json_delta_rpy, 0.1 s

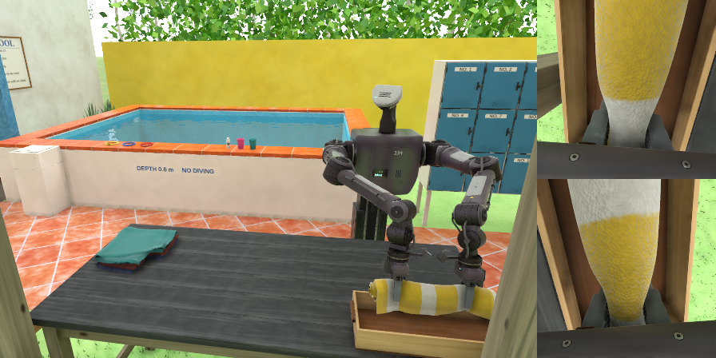R 651 -80 137, 21 -2 -98, 97 -9 21, 28. L 673 136 136, 22 -2 -98, -97 10 -22, 29. Base. Camera 1661 -443 898, -94 -5 -34, -5 100 -1

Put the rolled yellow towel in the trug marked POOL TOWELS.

{"right": {"position": {"x": 1.1, "y": 0.4, "z": 0.3}, "rotation": {"roll": 0.1, "pitch": -0.1, "yaw": -0.3}, "grip": 0.23}, "left": {"position": {"x": 1.5, "y": 0.2, "z": -0.1}, "grip": 0.24}}
